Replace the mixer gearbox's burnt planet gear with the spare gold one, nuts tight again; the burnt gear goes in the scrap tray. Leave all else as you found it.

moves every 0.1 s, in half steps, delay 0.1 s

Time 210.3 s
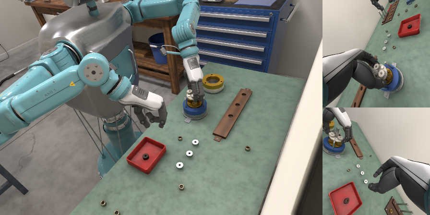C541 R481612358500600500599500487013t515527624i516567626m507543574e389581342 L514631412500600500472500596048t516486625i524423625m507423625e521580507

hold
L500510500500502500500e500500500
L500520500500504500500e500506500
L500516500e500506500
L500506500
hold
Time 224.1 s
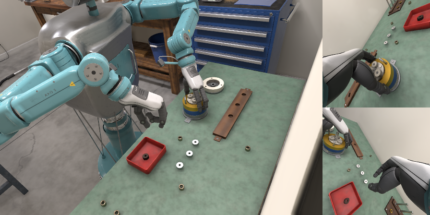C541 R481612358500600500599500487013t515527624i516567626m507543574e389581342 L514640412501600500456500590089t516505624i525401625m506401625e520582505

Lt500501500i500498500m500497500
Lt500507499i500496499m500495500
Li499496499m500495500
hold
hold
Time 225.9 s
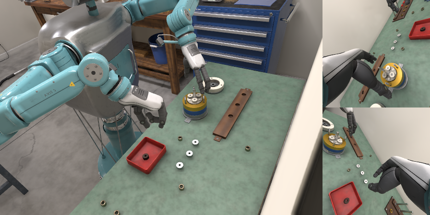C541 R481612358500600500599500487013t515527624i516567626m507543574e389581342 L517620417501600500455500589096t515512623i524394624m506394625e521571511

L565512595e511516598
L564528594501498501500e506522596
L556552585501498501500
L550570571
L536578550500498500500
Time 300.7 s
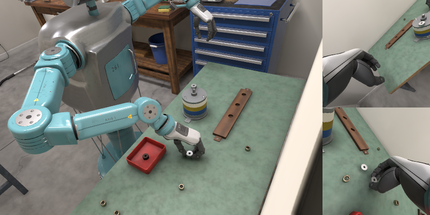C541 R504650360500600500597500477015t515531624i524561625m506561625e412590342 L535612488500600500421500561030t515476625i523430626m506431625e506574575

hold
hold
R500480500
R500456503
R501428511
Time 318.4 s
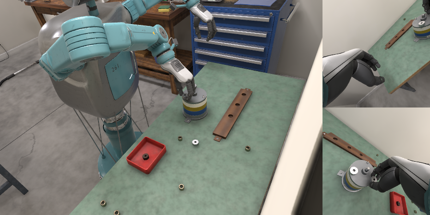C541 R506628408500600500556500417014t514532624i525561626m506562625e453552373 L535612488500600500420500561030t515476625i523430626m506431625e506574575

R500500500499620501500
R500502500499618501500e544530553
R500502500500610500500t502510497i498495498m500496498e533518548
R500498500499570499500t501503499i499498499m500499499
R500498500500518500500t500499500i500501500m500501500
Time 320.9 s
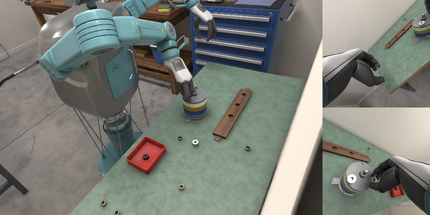C541 R506628408500600500527500404015t514532624i524561625m506562625e457551380 L535612488500600500420500561030t515476625i523430626m506431625e506574575

R500500500500618500500
R500500500499592501500t501506498i499497499m500498499
R500498500499546501500t499500500i499500500m499500500
R499498501500486500500t499499500i500501500m500501500
R497498500501430499500t500498500i500501500m500502500e481474483
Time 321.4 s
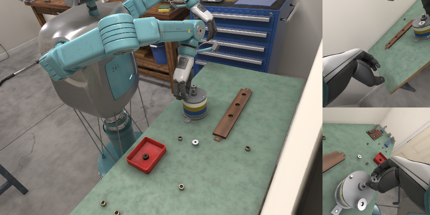C541 R506628408499600500445500416016t514531624i524562625m506563624e466558389 L535612487500600500421500561030t515476625i523430626m506431625e506574575

R497498500501394499500t500498500i500502500m500502500
R499498499500382500500t500497500i500502499m500503500e458466454
R500500500500380500500m500501500
R500500500500382500500i500503500m500501500
R500500500501382499500t501504501i500497501m500497501e435496423
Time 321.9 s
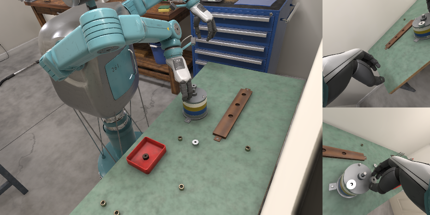C541 R506627408499600500528500404023t514528624i524565625m506566625e457551380 L535612488500600500421500561030t515476625i523430626m506431625e506574575

R499502499500382500500
R499502499500408500500t501505500i500495500m500496500
R499502499500454500500t501506500i500493500m500495500
Rt501503499i499497499m500499499
Rt500508498i499495498m500498499
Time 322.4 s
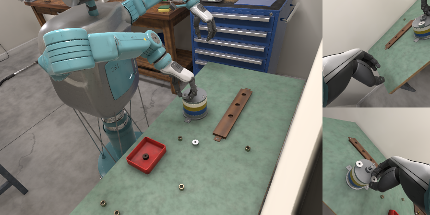C541 R505628408500600499591500458016t515531625i525562626m506562625e443553363 L535612487500600500421500561030t515476625i523430626m506431625e506574575

Rt501513496i498493497m500496498
R500500500501508499500t501514496m500494498
R501500501500548500500e533488535
R503500500500592500500i499492498m500495498e561482567
R503500500500614500500
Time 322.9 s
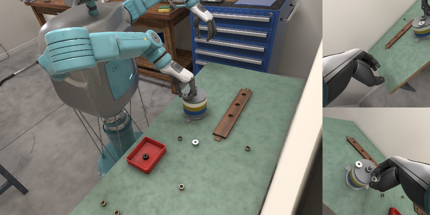C541 R505628408500600500584500446015t515533624i524562626m506562625e445552365 L535612487500600500421500561030t515476625i523430626m506431625e506574575

R503500500500618500500e567502581
R501500499500620500500
R500500500499620501500
R500500500499618501500e541528550
R500500500500610500500t502510497i498495498m500496498
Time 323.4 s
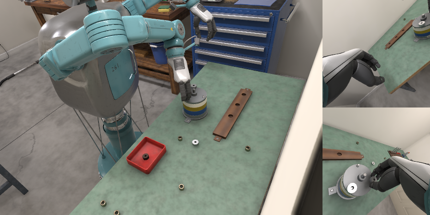C541 R506628408500600500494500400014t514532625i525561626m506562625e462554384 L535612488500600500420500561030t515476625i523430626m506431625e506574575

R500498500499570499500t501503499i499498499m500499499
R500498500500518500500t500499500i500501500m500501500
R499498499500456500500t500499500m500501500
R499498499500408500500t500498500i500502500m500502500e471468472
R499498501500386500500t500498500i500502500m500502500
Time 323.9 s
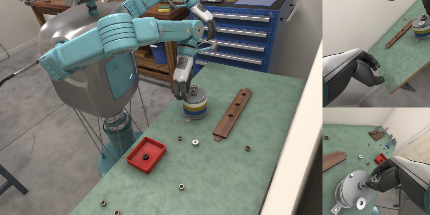C541 R506628408500600500456500410018t514530625i525563626m506563625e465557388 L535612488500600500421500561030t515476625i523430626m506431625e506574575

R499498501500382500500t500495500i500506500m500505500
R500500500500382500500t501496500i500504500m500503500e447478437
R499500499501382499500t501505499i499494499m500497500
R499500499500382500500i499493499
R499502499500390500500t501506500i499494500m500495500e427514419
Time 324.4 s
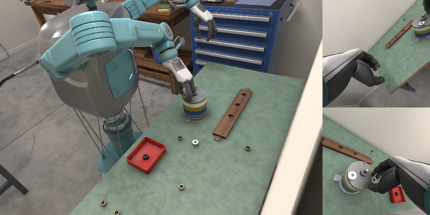C541 R506627408500600500557500418024t514527625i524566626m506567625e453551374 L535612488500600500421500561030t515476625i523430626m506431625e506574575

R499502499500430500500t500499500i499500500m500495500
R500502500500472500500t500501500i500498500m501500500
Rt500507498i499495498m500499499
Rt501512497i499493498m500497498
Rt501509497i499495498
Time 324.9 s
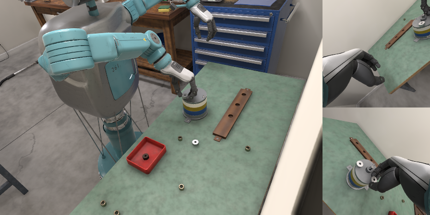C541 R506628408500600499591500459016t515531624i524562626m506563625e443553363 L535612488500600500421500561030t515476625i523430626m506431625e506574575

R500500500500528500500m500497499
R500500500500572500500t501507498e548486551
R501500501500606500500
R501500501500618500500e568496580
R500500500500620500500t501509498
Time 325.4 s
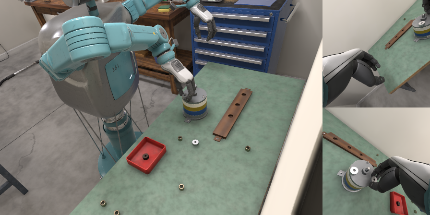C541 R506628408500600500556500417016t515532624i524562625m506563625e451552372 L535612488500600500420500561030t515476625i523430626m506431625e506574575

R500500500500618500500t501510497i499494498m500496498
R500500500500618500500t502512497m500495498e546524557
R500500500500618500500t502511497
R500500500499592501500t501506498i499497499m500498499
R500498500499546501500t499500500i499500500m500500501e510504519
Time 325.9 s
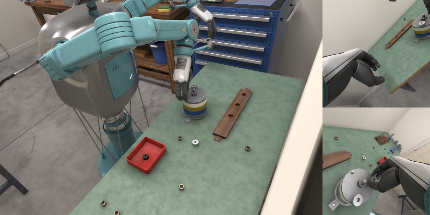C541 R506628408500600500455500411015t515532624i524562625m507562625e464557387 L535612488500600500421500561030t515476625i523430626m506431625e506574575

R500496500499486499500t500499500i500501500m500501500e491472510
R499496499500430497500t500499500i500502500m500502500
R499498499500394500500t500498500i500502500m500502500
R500500500500382500500t500497500i500503500m500503500
R500500500500380500500i500502500m500502500
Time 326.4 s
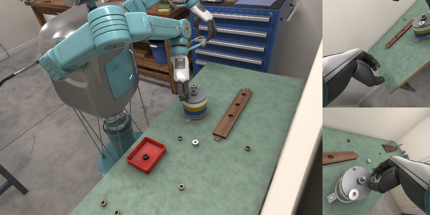C541 R506628408500600500496500400021t514529624i524565625m507565625e462552387 L535612488500600500421500561030t515476625i523430626m506431625e506574575

R499498501500382500500
R497500500500382500500t501505500i500495500m500495500e433496419
R499502499500382500500m500495500
R499504499500408500500i500495500m500495500
R499502499500454500500t500501500i500499500m500499500
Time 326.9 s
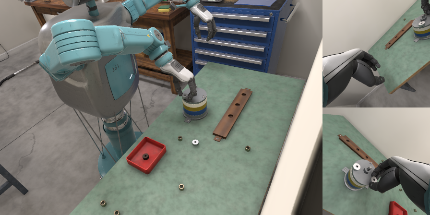C541 R506628408500600500586500448017t515531624i524563626m507563625e447551368 L535612488500600500421500561030t515476625i523430626m506431625e506574575

Rt500505498i499497499m500498499
Rt500510497i499495498m500496498
R500502500t500513496i499493498m500495498
R500502500500508500500t500512497e506494508
R501502501501548501500m499495498e535486539
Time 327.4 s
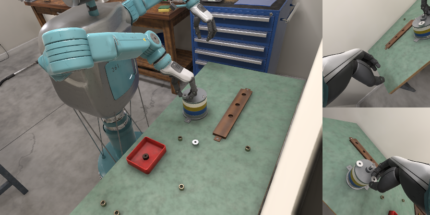C541 R505628408500600500591500458015t515532624i524562625m507562625e443553363 L535612487500600500421500561030t515476625i523430626m506431625e506574575

R501502501501592501500
R501502501500614500500e573496581
R500502500500618500500
R500502500499620501500e558512573
R500502500499620501500
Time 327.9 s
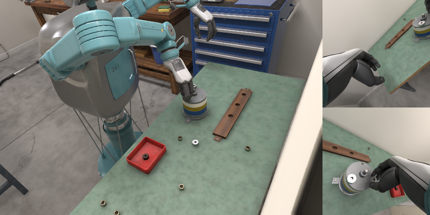C541 R506628408500600501527501404015t514532624i524561625m506562625e456551378 L535612488500600500420500561030t515476625i523430626m506431625e506574575

R500502500499618501500
R500502500500610500500t502509498i499495499m500496499
R500500500500570500500t501503499i500498499m500499499
R500498500500520500500t500499500i500501500m500501500
R499498499500456500500t500499500m500501500e490482494
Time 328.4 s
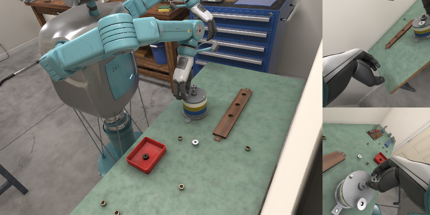C541 R506628408500600500446500416016t514532624i524562625m506562625e466558389 L535612487500600500421500561030t515476625i523430626m506431625e506574575

R499500499500408500500t500498500i500502500m500502500
R499500499500386500500t500498500i500502500m500503500e464466462
R500500500500382500500t500497500i500503500m500503500
R500498500500382500500t500497500i500503500
R500498500501382499500t501504500i499496500m501498500e436488424
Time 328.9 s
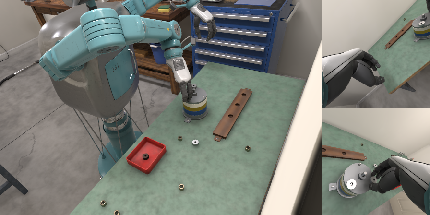C541 R506628408499600500528500404023t514528624i524566626m506566625e459552382 L535612488500600500421500561030t515476625i523430626m506431625e506574575

R499500499501382499500t501506500i499494500m501496500
R499504499500390500500m500496500
R499502499500430500500t501500500i500499500m500496500e453514450
R499502499500474500500t500504499i500497499m500499500
R500502500500496500500t500509497i499494498m500498499
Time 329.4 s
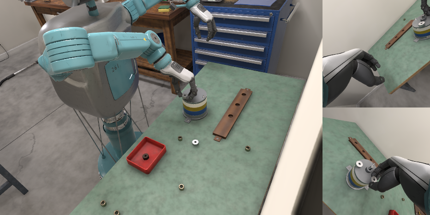C541 R506628408500600500591500458017t515530625i524563626m506562625e443553363 L535612487500600500421500561030t515476625i523430626m506431625e506574575

Rt500514496i499492498m500496498
Ri499492498
R500500500500526500500m500495498
R501500501501572501500e548486551
R501502501501606501500
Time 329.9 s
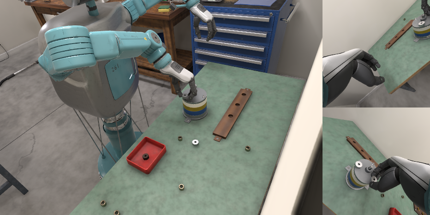C541 R505628408500600500585500447015t514532624i524561626m507562625e444552364 L535612487500600500421500561030t515476625i523430626m506431625e506574575

R501500501499618501500e571498582
R500500500499618501500
R500502500499618499500e553518566
R500502500499618499500t503513496
R500500500500618500500
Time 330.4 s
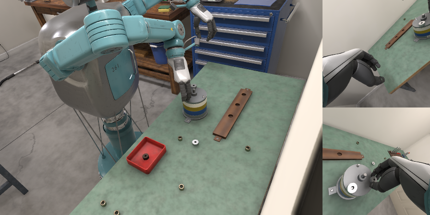C541 R506628408500600500495500400015t513532624i524561626m507562625e460553383 L535612488500600500420500561030t515476625i523430626m506431625e506574575

R500500500501592501500t502507498i499496499m500497499e524522530
R500498500500546500500t499500500i500499500m500499500
R500498500500488500500t500499500i500501500m500501500
R500498500500430500500t500499500i500502500m500502500
R500498500500394500500t500498500i500502500m500503500
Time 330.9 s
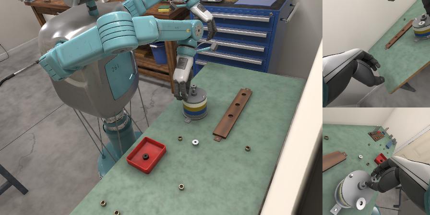C541 R506628408500600500456500410018t514530624i525562626m507563625e465557389 L535612488500600500421500561030t515476625i523430626m506431625e506574575

R497498500500382500500t500498500i500503500m500503500
R497500500500380500500t500497500i500504500m500503500e448474438
R500500500501382499500m500501500
R500500500500382500500t501506500i499492499m500495500e433494422
R499502499500382500500i499492499m500495500
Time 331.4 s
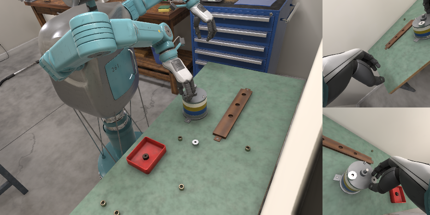C541 R506628408500600500557500418025t514527624i525567626m507567625e454551376 L535612488500600500421500561030t515476625i523430626m506431625e506574575

R499502499500408500500t501506500i499493499m500495500e438512434
R499502499500454500500t501502499i499498499m500499499
Rt500507498i499495499m499498499
Rt500512496i499493498m499495498
Rt500513496i499492498
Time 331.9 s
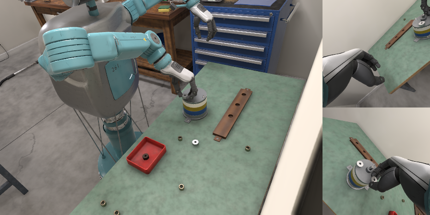C541 R506628408500600499591500459016t515532624i524562626m506563625e443553363 L535612488500600500420500561030t515476625i523430626m506431625e506574575

R500502500500508500500t500513496i498492497m500494498
R501502499500548500500
R501502499501592501500e560488564
R500502500500614500500
R500500500500618500500e569504582
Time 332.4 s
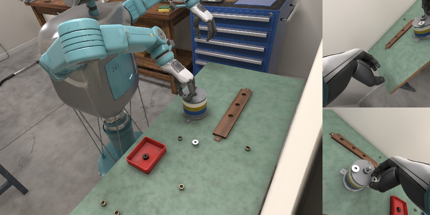C541 R506628408500600500565501424015t514532624i524561625m506562625e449552370 L535612488500600500420500561030t515476625i523430626m506431625e506574575

R500502500500620500500
R500502500500620500500
R499502499499618501500e543530551
R499500499499608501500t501510497i499494498m500496498
R499498501500570500500t500504499i500498499m500499499
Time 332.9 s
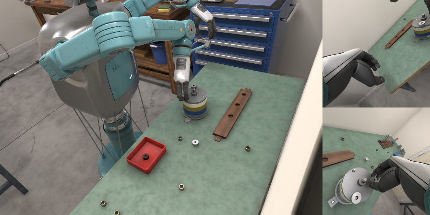C541 R506628408500600500463500407015t514532624i524561625m506562625e464556387 L535612488500600500420500561030t515476625i523430626m506431625e506574575

R499498501500518500500t500499500i500501500m500501500
R497498500500456500500t500499500i500501500m500501500
R497498500501408499500t500498500i499502500m500502500e473468473
R500498500501384499500t500498500i499502500m500503500
R500500500501380499500t500496500i500503500m500503500
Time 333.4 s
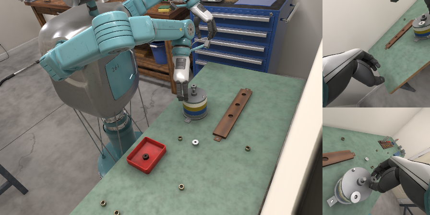C541 R506628408500600500485500401020t514530624i524564625m506564625e463556387 L535612488500600500421500561030t515476625i523430626m506431625e506574575

R500500500500380500500t500497500e445480432
R500500500500382500500t501504500i500497500m500498500
R499500499500382500500t501506500i500495500m500496500e429498421
R499502499500390500500t501506500i500494500m500496500
R499502499501430499500t501500500m500496500
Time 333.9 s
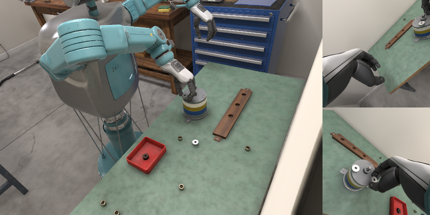C541 R506628408500600500580500440018t515531625i524563626m506564625e449552369 L535612488500600500421500561030t515476625i523430626m506431625e506574575

R499502499501474499500t500502499i500498499m500499500
R500502500500496500500t500508498i499495498m500498499
Rt500513496i499493497m500497498
Rt500514496m500495498
R500500500501526501500i499493498
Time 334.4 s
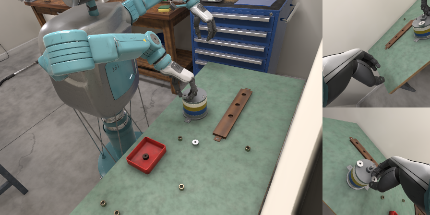C541 R505628408500600500591500459015t515532624i524562625m506562625e443554362 L535612488500600500421500561030t515476625i523430626m506431625e506574575

R503500500501572501500i498493498e549482554
R503500500500606500500
R500500500497618500500
R500500500500618500500e564512576
R500500500500618500500
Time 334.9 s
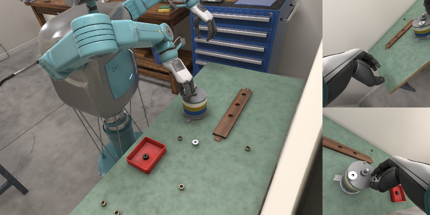C541 R506628408500600500537500407015t514532624i524561625m506563625e455552376 L535612488500600500420500561030t515476625i523430626m506431625e506574575

R500500500500618500500
R500500500499618501500e537528546
R499500499499592501500t501506498i499497499m500497499e523514537
R497498500500546500500t500501500i500499500m500499500
R497496500500486500500t500499500i500501500m500501500
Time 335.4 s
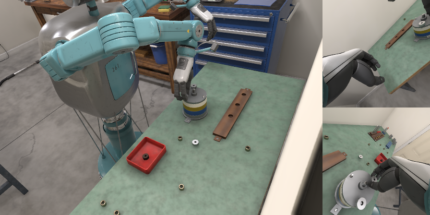C541 R506628408499600500446500416016t514532624i524562625m506563625e466558389 L535612488500600500421500561030t515476625i523430626m506431625e506574574

R500498500500430500500t500499500i500502500m500502500
R500498500501394499500t499499500i500502500m500503500e467464468
R500498500501380499500t500498500i500503500m500503500
R499500499500380500500t500497500i500503500m500503500
R497500500500382500500m500501500e442484430
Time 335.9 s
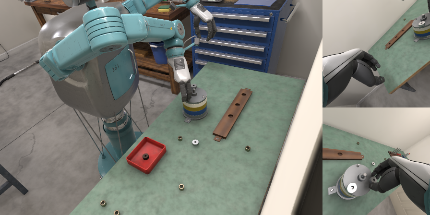C541 R506628408500600500518500402022t514529625i524565626m507566625e460552384 L535612488500600500421500561030t515476625i523430626m506431625e506574575

R500500500501382499500t501506500i500494500m500496500
R499502499500382500500t501506500i500494500e427508416
R499502499500408500500t501506500i500494500m500496500
R499502499500454500500t500500499i499499499
R500502500t500506498i499496498
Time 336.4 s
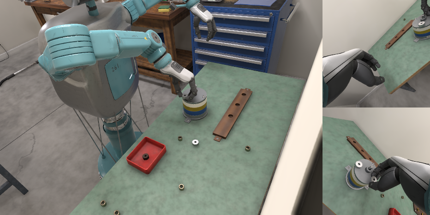C541 R505628408500600499590500457017t516531625i525562626m507563625e444552365 L535612487500600500421500561030t515476625i523430626m506431625e506574575

Rt500511497i499493498m500497499
Rt500515496i499492498m500495498
R500500500500508500500
R503500500500548500500t500513496i498492498e533490535
R503500500500592500500
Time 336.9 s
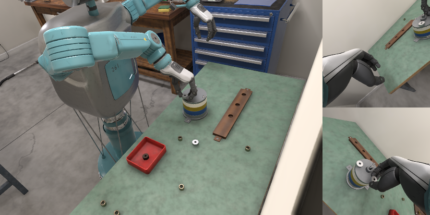C541 R505628408500600500588500453015t515533624i525562626m507563625e443552364 L535612487500600500421500561030t515476625i523430626m506431625e506574575

R503500500500614500500e571492582
R501500499500618500500
R500500500500618500500
R500500500500618500500e551522564
R500500500500618500500
